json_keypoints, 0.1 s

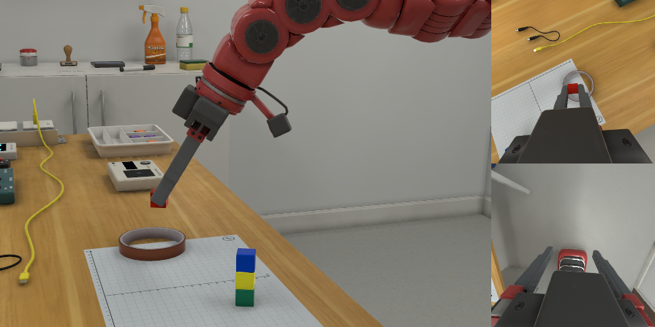R 693 44 371, 0 0 -100, 0 -100 0, 80. L 209 760 83, 20 46 -86, 92 -38 1, 19. Camera -611 932 327, 92 -32 -24, -32 -95 2
{"right": {"points": [693.1, 43.8, 490.6, 693.0, 93.7, 370.6, 693.0, -6.3, 370.7]}, "left": {"points": [184.4, 704.8, 187.0, 226.5, 752.5, 83.5, 190.8, 767.3, 83.0]}}

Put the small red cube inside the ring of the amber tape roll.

{"right": {"points": [693.2, 43.6, 490.6, 693.0, 93.6, 370.6, 693.0, -6.4, 370.6]}, "left": {"points": [201.7, 707.9, 158.2, 234.3, 759.9, 54.6, 215.8, 767.5, 54.5]}}
